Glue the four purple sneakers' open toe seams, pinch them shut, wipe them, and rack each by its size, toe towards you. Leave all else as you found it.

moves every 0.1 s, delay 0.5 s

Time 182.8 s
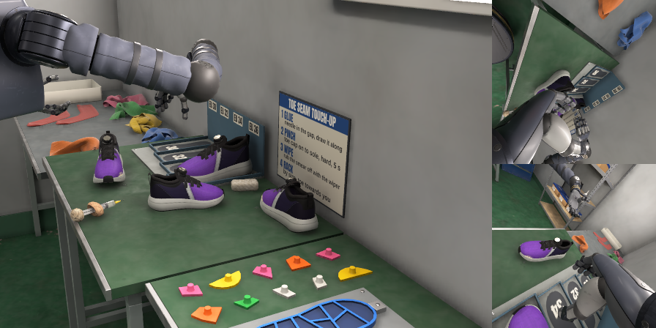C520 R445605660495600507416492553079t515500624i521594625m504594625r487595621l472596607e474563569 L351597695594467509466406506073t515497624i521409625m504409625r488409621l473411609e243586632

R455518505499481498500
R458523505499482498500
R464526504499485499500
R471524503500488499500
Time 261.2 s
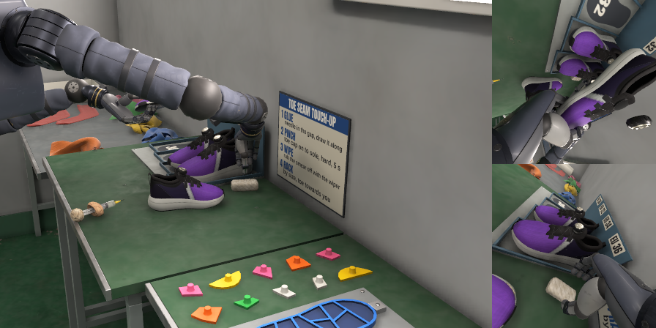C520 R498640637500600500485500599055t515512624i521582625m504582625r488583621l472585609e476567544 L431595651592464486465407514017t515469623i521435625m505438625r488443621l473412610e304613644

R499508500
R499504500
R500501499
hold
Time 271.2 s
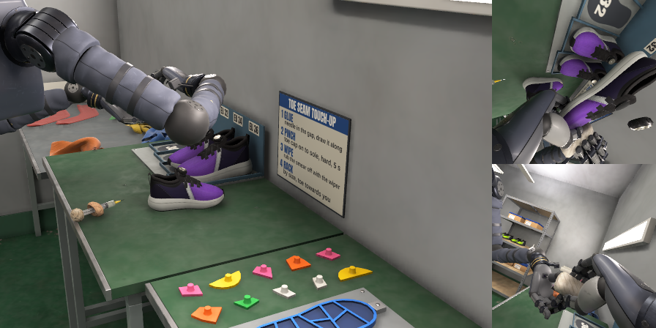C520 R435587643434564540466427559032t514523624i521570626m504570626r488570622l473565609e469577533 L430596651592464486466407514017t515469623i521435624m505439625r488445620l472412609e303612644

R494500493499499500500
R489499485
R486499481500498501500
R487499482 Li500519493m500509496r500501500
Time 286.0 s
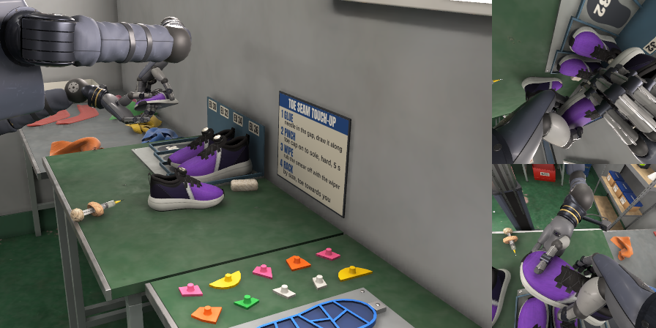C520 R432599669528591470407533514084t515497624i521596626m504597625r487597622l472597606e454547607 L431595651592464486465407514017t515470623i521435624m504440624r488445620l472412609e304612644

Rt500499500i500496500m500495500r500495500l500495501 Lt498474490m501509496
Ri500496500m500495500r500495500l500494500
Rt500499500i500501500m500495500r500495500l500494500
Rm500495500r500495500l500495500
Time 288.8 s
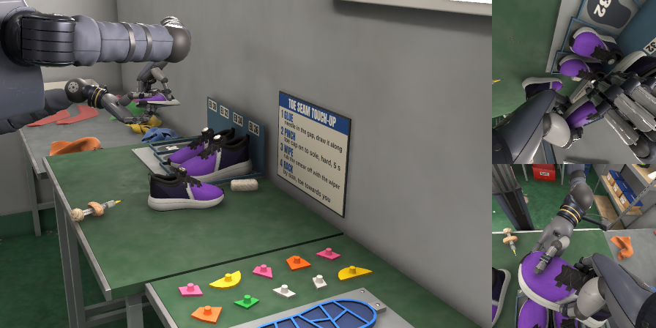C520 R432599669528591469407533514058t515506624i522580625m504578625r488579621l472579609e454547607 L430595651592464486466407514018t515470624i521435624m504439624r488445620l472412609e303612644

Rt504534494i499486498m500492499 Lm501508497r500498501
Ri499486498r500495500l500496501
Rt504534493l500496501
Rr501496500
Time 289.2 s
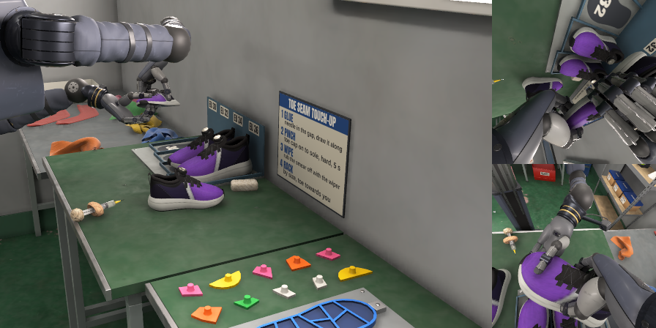C520 R432599669528591469407533514053t515508624i521578625m504576625r487578622l472578609e454547607 L430595651592464486466407514018t515470624i521435624m504439624r488445620l472412609e303612644

Rt504534493r501495499l500497500
hold
hold
Ri499490498l500497500
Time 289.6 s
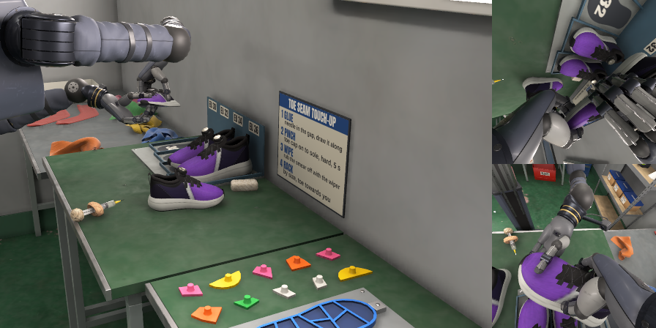C520 R432599669528591469407533514048t515511624i521575625m504573625r487575621l473577609e454547607 L430596651592464486466407514019t515471624i521435625m505438625r488443621l472411609e303612644

Lt497479493i499515495m500507497
Lt499493498i500506499m500503499
Rl500496500 Lt500501500i501500500m500499500r500499500l500499500
Lt500502500i501499500m500498500r500497500l500498499
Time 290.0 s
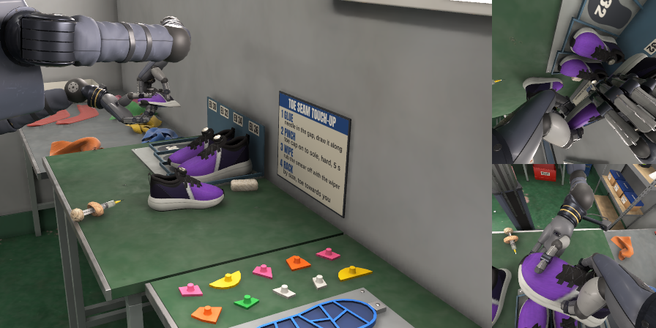C520 R432599669528591469407534514046t515511624i521573625m504572625r488573621l472576609e454547607 L430596651592464486466407514020t515471624i521434625m505438625r488443621l472411609e303612644

Rr500496500 Lt499502500i500497500m500497500r500496500l500497499
Rt505535491i499485497m501490498l500496500 Lt499503500i500497500m500496500r500495500
Rr500496499l500496500 Lt499511500i500489500m500486500r500486501l500491497
Rr500495499l500495500 Lt498521499i500479499m500476499r500480501l500488494
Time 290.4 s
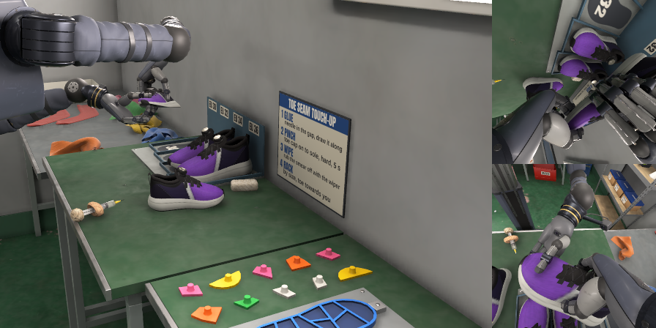C520 R432599669528591469407534513044t515513624i521572625m504571625r488573621l472576609e454547607 L430595651592464486466407514022t516472624i521433625m505437625r488443621l472411609e303612644

Rr500495499 Lt499521499i500474498r500475501
Ri500486497m500492498l500496500 Lt500512500i500478498m500486500l499491495
Rt500529491i500484496m500491498r501496499 Li500496500m500496500r500489500l499494497
Rt499528491m500491497r501496499 Li500508502
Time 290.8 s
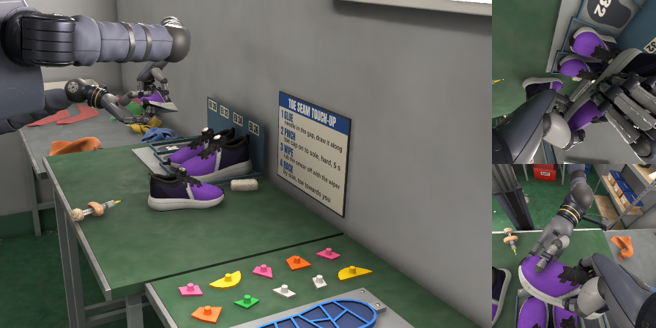C520 R432599670528591469407533514037t514517624i521569624m504569625r487571622l472574609e453547607 L430595651592464486466407514032t516477624i521427625m505433625r488438621l472409609e303612644

R500499500 Lt500499500l500498499
Rl501498500 Li500506501l500502501
Ll500504502
Rt498527491 Ll500505502
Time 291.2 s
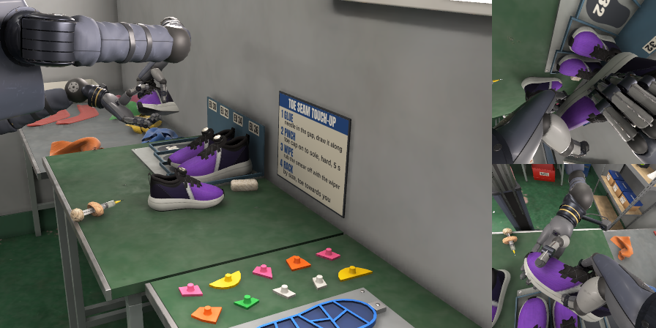C520 R432599669528591469407533514032t519522624i521570625m504568625r487568621l472570609e454547607 L431595651592464486465407514076t515497624i521401624m505411625r488414622l473401605e304612644

Ll500504502
L499500500l500504502
Rt497527491r500497500l500499500 L495502501l500502501
L490504501l500504502
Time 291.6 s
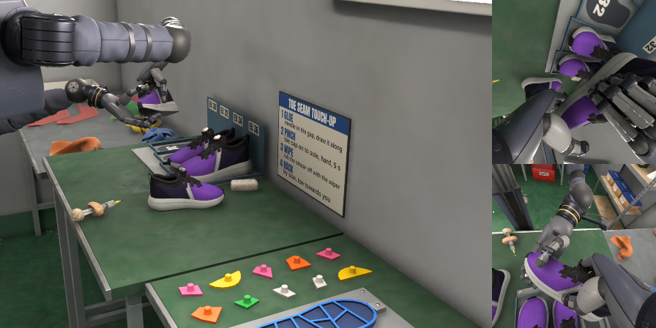C520 R432599669527591469407533515031t519522624i521569625m504567625r488567621l472568609e454547607 L431595651592464486465407514073t515497624i521409626m505410625r488410622l472398603e304612644

L482506502
Rt496527491r500495499l501498500 L475509503
L468511506
L464512508
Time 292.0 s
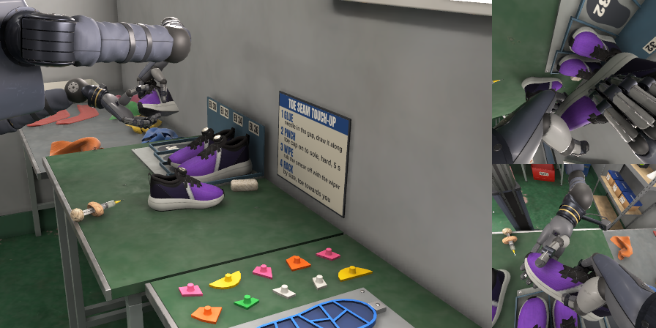C520 R432599669527591469407533515030t518522624i521569625m504566625r488567621l473567609e454547607 L431595651592464486465407514072t515496624i521409626m505410625r488410622l472403606e303612644

L461510512500499500500
L460506516500498500500
L460502521500496500500
L459498524500496500500
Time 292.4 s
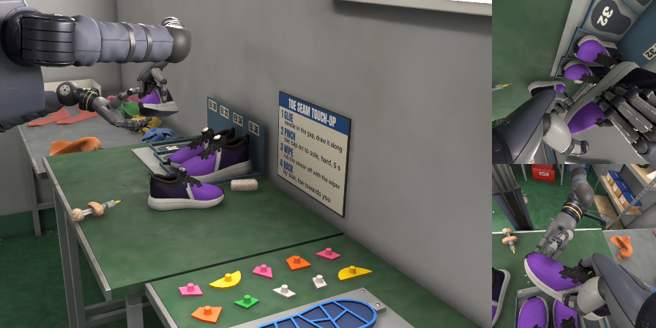C520 R432599669527591469407533515030t517522624i521569625m504566625r487567621l473567609e454547607 L422599653592464486466407514072t515496624i521409626m505410625r488410622l472407608e296612644

L458496526500495501500
Rt495527491 L458495528500495501500
L458496528500495500500
L458495529500495500500e468477492
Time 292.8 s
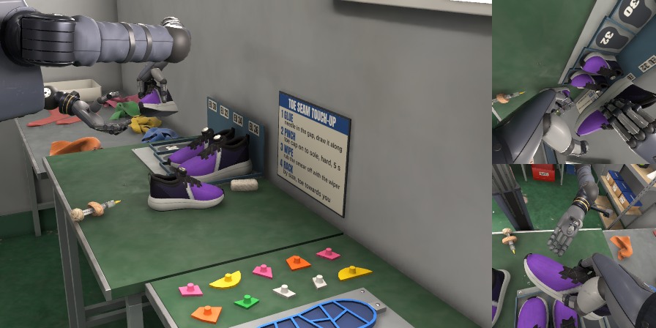C520 R432599669527591469407533515030t517522624i521569625m504566625r487566621l473567609e454547607 L405602659593464488466407513072t515496624i521409626m505410625r488410622l472407608e278606645

L458496528500495500500
L458496528499494500500
L458495528499494500500
L459495528500495501500
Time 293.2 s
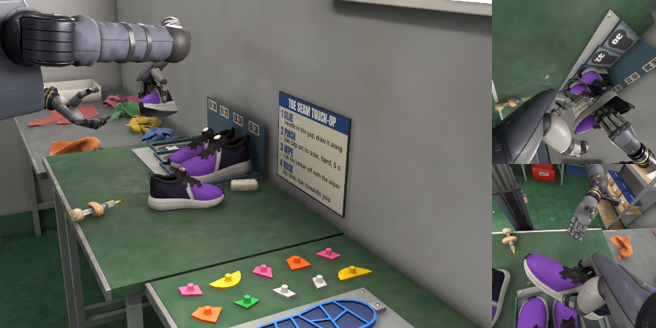C520 R432599669527591469407533515030t517522624i521568625m504566625r487566621l473567609e454547607 L387601671594465495466407511072t515496624i521409626m505410625r488410622l472407608e261596647

L464496525500495501500
L470497521500496500500
L478498515500497500500
L485498509500498500500
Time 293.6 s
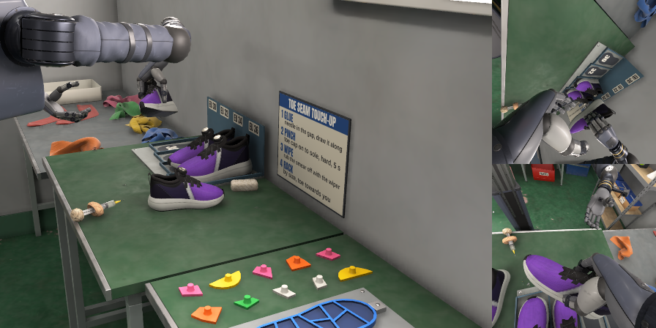C520 R432599669527591469407533515030t516522624i521568625m504566625r487566621l473567609e454547607 L369599683594466503466406509072t515496624i521409626m505410625r488410622l472407608e248586642

L493499505
L498500501
Rt495528491m501493498r501495499l500498499 L500500500
hold
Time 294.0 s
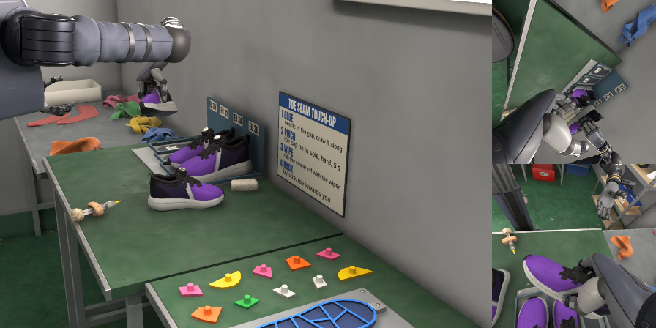C520 R432599669527591469407533515030t516522624i521568625m504566625r487566621l473567609e454547607 L354597694594467508467406507072t515496624i521409626m505410625r488410622l472407608e242581637

B501500501
B509500511
B523501529
R500501503 B536501546
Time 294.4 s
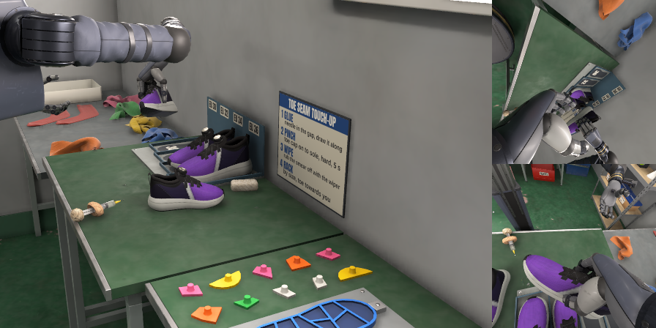C520 R432599669527591469407533515030t516522624i521568625m504566625r487566621l473567609e454547607 L351597695594467510467406506072t515496624i521409626m505410625r488410622l472407608e241581635

R500502507 L500503506 B542502552
B538502548
B527501534
B511500513
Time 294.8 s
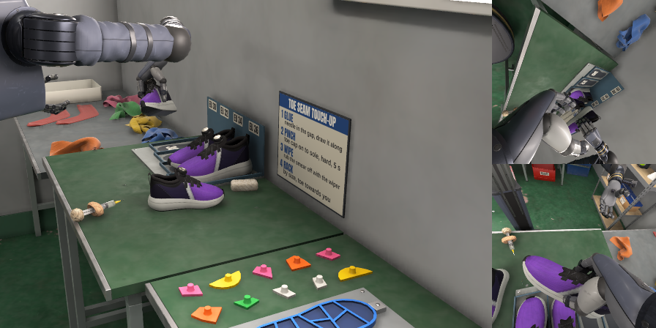C520 R431599671528591470407533514030t515522624i521568625m504566625r488567622l472567609e454547609 L350597696594467510466406506072t515496624i521409626m505410625r488410622l472407608e241581635

R500495490 L500496491
hold
hold
hold
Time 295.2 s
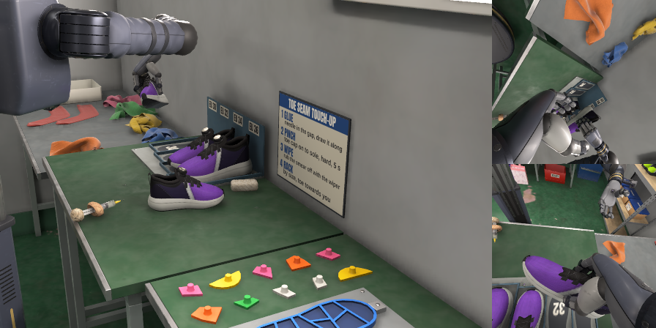C520 R423600701532591474406533499030t515522624i521568625m504566625r488567622l472568609e455547639 L339598713591468525466406501072t515496624i521409626m505410625r488410622l472407608e240581633

hold
hold
hold
hold
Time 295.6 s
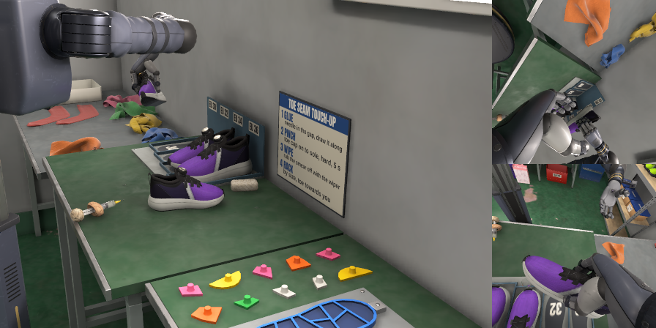C520 R422598700533591475406533498030t515522624i521568625m504566625r488567622l472568609e455547643 L338597711591467526466406500072t515496624i521409626m505410625r488410622l472407608e240581633

hold
R503502502501503501500
R507506503503507502500
R513509502506511503500
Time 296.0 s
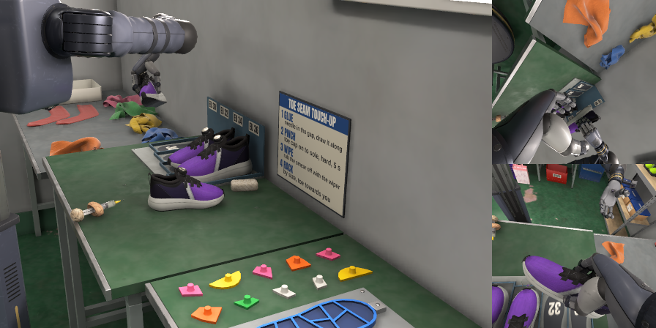C520 R422599702532591474406533498030t515522624i521568625m504566625r488567622l472568609e455547643 L338598713591467526466406501072t515496624i521409626m505410625r488410622l472407608e240581634

R517510502508516504500
R522514502510520505500
R524517503511523506500
R525518504512524506500
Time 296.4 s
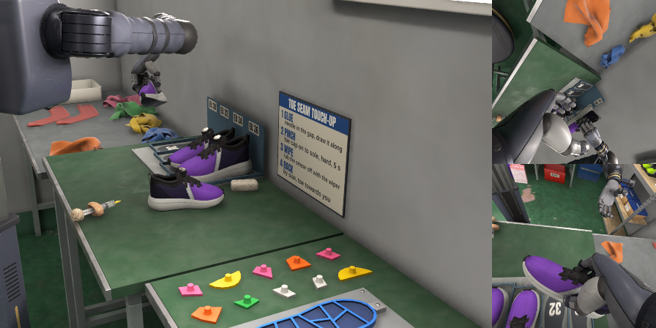C520 R422599701532591475405533500030t515522624i521568625m504566625r488567622l472568609e455547643 L338597712591467526466406500072t515496624i521409626m505410625r488410622l472407608e240581634

R525518504512524506500
R525518504512524506500e523513465
R525518503513524506500e520513466
R524519503512523506500e516513467
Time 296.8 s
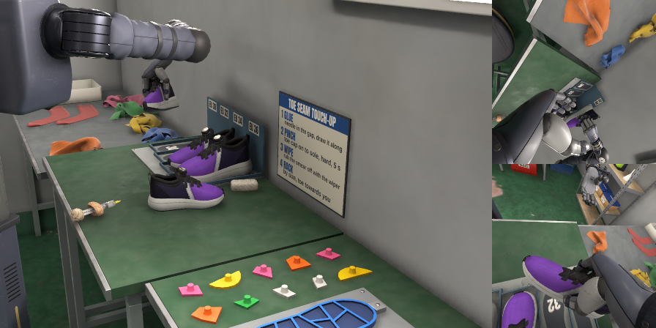C520 R430605702519596480407524529030t515521624i521568625m504566625r488567622l472568609e464552635 L338597712591467526466406500072t515496624i521409626m505410625r488410622l472407608e240581634

R522521503511521506500i500488497m500494498l500498500
R519524504509517504500
R516525504506513503500
R512525503504508502500
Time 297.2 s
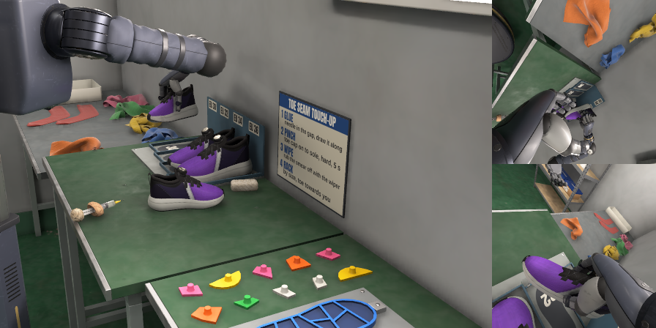C520 R439613705507599491420511559030t515521624i521568625m504566625r488567622l472568609e475558621 L338597712591467526466406500072t515496624i521409626m505410625r488410622l472407608e240581634

R508523503
R505517502501501500500
R503510502
R502505501
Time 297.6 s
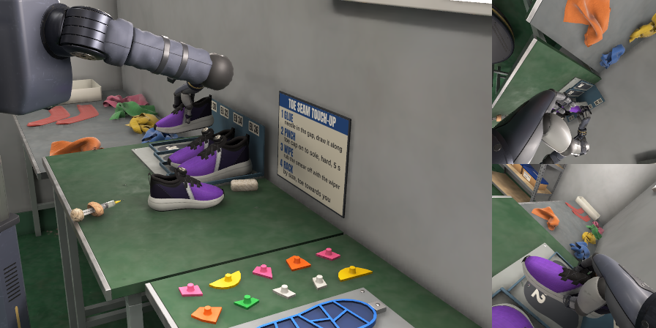C520 R449623707498600507444493583030t515521624i521568625m504566625r488567622l472568609e480565609 L338597712591467526466406500072t515496624i521409626m505410625r488410622l472407608e240581634

R500501500
hold
hold
R501503500500501500500
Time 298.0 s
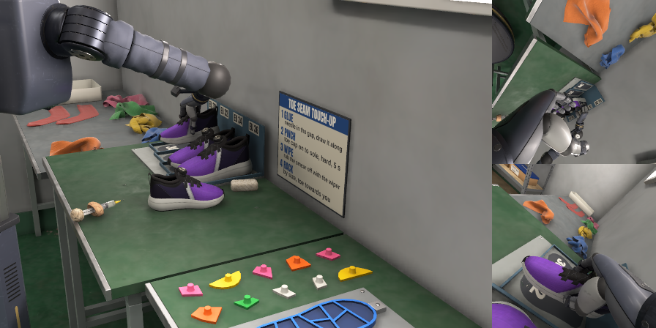C520 R452632708497599510449490585030t515521624i521567625m504566625r488567622l472568609e479570607 L338597712591467526466406500072t515496624i521409626m505410625r488410622l472407608e240581634

R501507501500503500500
R502512502499504500500
R502515502499504501500
R502515502499503501500
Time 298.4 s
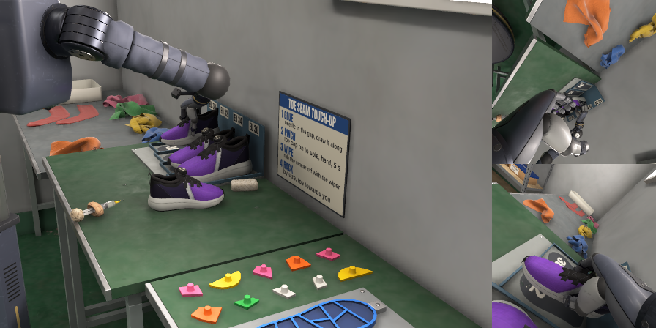C520 R453633709497599510449490585030t515521624i521567625m504566625r488567622l472568609e478571608 L338597712591467526466406500072t515496624i521409626m505410625r488410622l472407608e240581634

R502514501500502500500
R501511501
R501510500
R501507500
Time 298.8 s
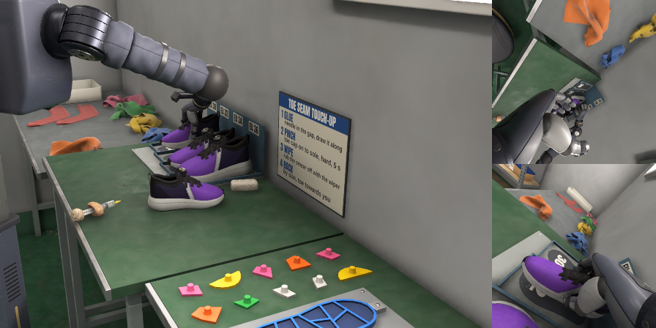C520 R453637709497600509452490587030t515521624i521567625m504566625r488567622l472568609e477572608 L338597712591467526466406500072t515496624i521409626m505410625r488410622l472407608e240581634

R500505500
hold
hold
hold
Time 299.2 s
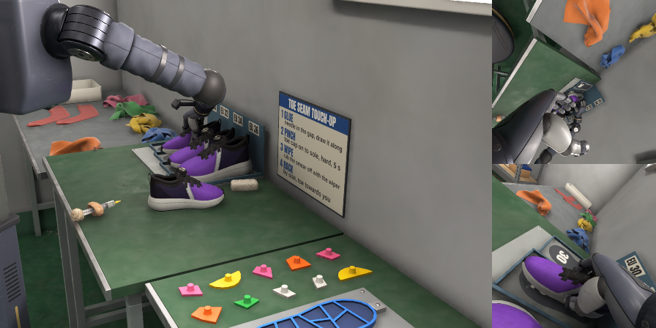C520 R454643710497600509454490589030t515522624i521567625m504566625r488567622l472568609e475575609 L338597712591467526466406500072t515496624i521409626m505410625r488410622l472407608e240581634

R500500499t498515497i500494499m500497499r500497499l500499500
Rt499500500i500499500m500499500r500499500l500500501
Rt500499500i500502500m500502500r500502500l500502500
R500499500t500498500i500503500m500503500r500503500l500503500
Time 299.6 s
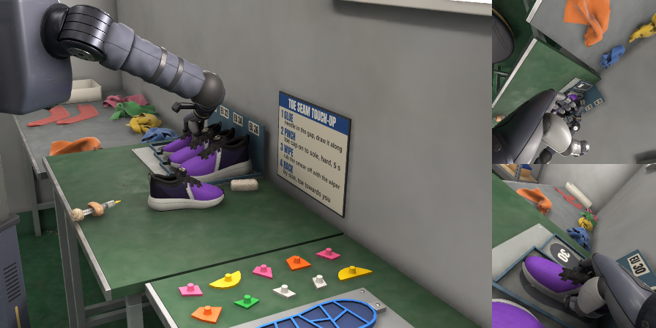C520 R454645710497600509455490589030t515521624i521567625m504566625r488567622l472568609e474576610 L338597712591467526466406500072t515496624i521409626m505410625r488410622l472407608e240581634

Rt500499500i500504500m500504500r500504500
Rt499495499i500508500m500509500r500509500l500510500
Rt500487499i500515500m500515500r500512500l500518500
Rt500480499i500522500m500523499r500520500l500519499
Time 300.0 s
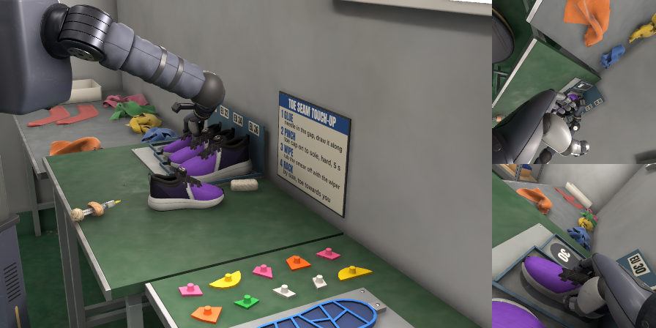C520 R454645710497600509454490589034t515519625i521568625m504566626r487567622l472568610e474576610 L338597712591467526466406500072t515496624i521409626m505410625r488410622l472407608e240581634

Rt500486500i500517500r500516500l501513498
Rr500513499l500508497
hold
hold
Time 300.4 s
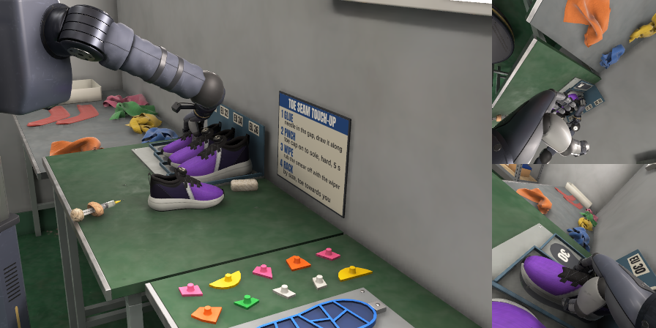C520 R454645710497600509454490589045t515515624i521575625m504574626r487574622l472576610e474576610 L338597712591467526466406500072t515496624i521409626m505410625r488410622l472407608e240581634

hold
Rm500500501
hold
Rt500501500
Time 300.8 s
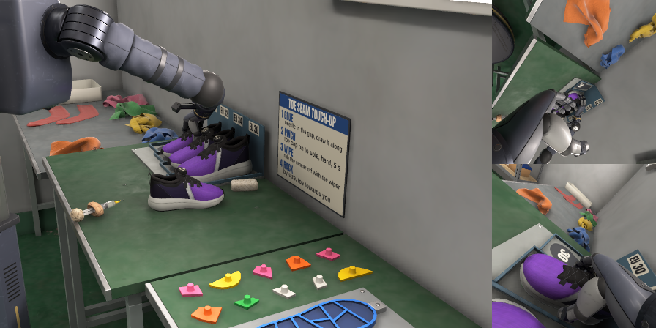C520 R454645710497600509454490589081t515499624i521594626m504594625r487593622l473593608e474576610 L338597712591467526466406500072t515496624i521409626m505410625r488410622l472407608e240581634

hold
R500497500t500504501i500499500r500496500l500499500
R500492499t500512501i500495501m500497500
R501484498t500504500i500499500m500500499e508489498
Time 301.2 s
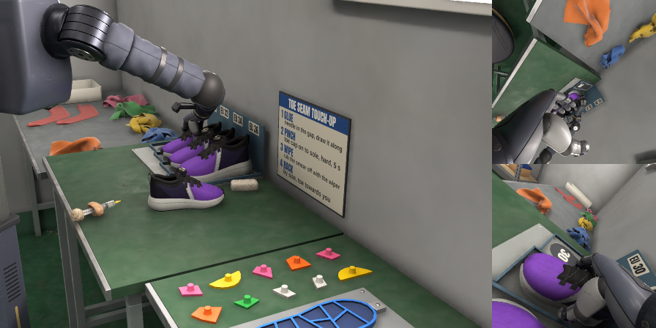C520 R454645710497600509454490589081t515498624i521595626m504594625r487595621l473594608e474576610 L338597712591467526466406500072t515496624i521409626m505410625r488410622l472407608e240581634

R501476497t500511500i500495500m500497499
R501468497t500496500i500500499m500498500
R500464495499499500500t500496500i500499500
R501463491499496498500i500501500
